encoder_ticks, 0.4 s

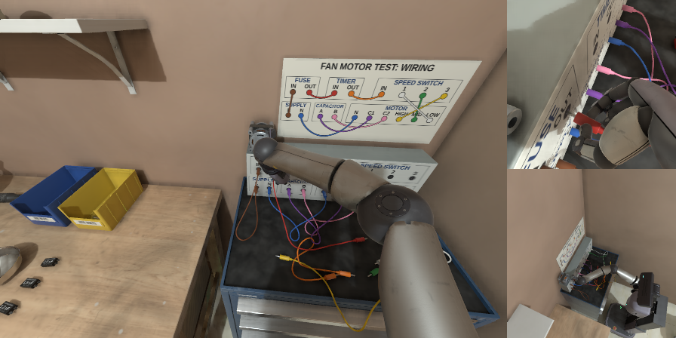R joints 110 9 63 63 90 74 -13, 664 -12 1093, 59 35 -73, -7 -87 -48, 2, tips 14 28 90, 15 48 92, 6 38 53, -8 36 47. Torso joints 844. Base. Head 6 38. Camera 137 7 1529, 78 8 -61, 10 -100 0
3304,2147,2760,2760,3067,2889,1898,2,14,28,90,15,48,92,6,38,53,-8,36,47,844,0,0,2048,2113,2479

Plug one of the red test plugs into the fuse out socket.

3303,2146,2760,2757,3067,2888,1896,0,16,41,83,18,35,84,6,38,53,-8,36,47,844,0,0,2048,2112,2479
